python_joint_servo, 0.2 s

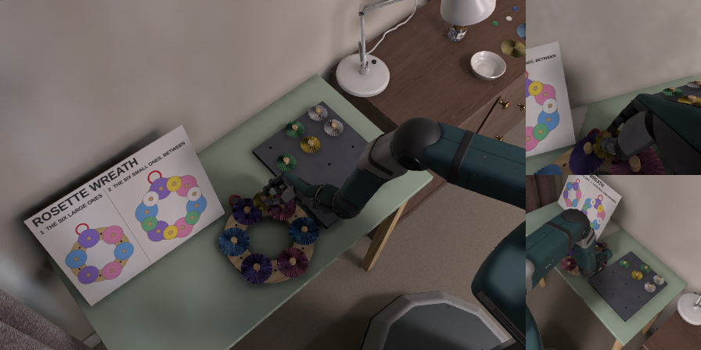R joints -24 91 80 -53 67, 631 292 863, 33 75 -58, 92 -40 0, 4, tips 16 33 124, 16 58 125, 6 45 63. Torso joints 872. Base. Camera 117 671 2132, 40 -28 -87, -59 -81 -1
arm.servo_j([-0.415, 1.580, 1.400, -0.932, 1.169])
arm.gripper.move(0.004)
arm.move_thumb(0.016, 0.033, 0.124)
arm.move_index(0.016, 0.058, 0.125)
arm.move_middle(0.006, 0.045, 0.063)
torso.move(0.872)
base.move(0.000, 0.000, 0.000)

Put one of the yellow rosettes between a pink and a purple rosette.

arm.servo_j([-0.415, 1.594, 1.383, -0.930, 1.169])
arm.gripper.move(0.000)
arm.move_thumb(0.017, 0.044, 0.121)
arm.move_index(0.018, 0.048, 0.122)
